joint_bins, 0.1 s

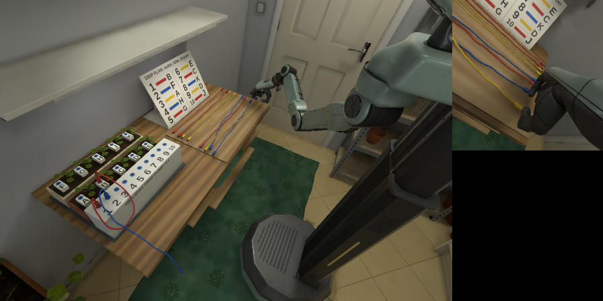R joints 57 41 68 28 -84 -55, 545 -524 843, 0 -7 -100, 100 0 0, 16, tips 22 33 129, 23 83 131, 8 53 89, -13 48 79. Torso joints 570. Base. Camera 228 675 1613, 27 -64 -72, -88 -47 9

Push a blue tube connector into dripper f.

127 124 147 127 116 136 31 128 128 128 128 128 128 128 128 128 128 128 128 128 128 128 128
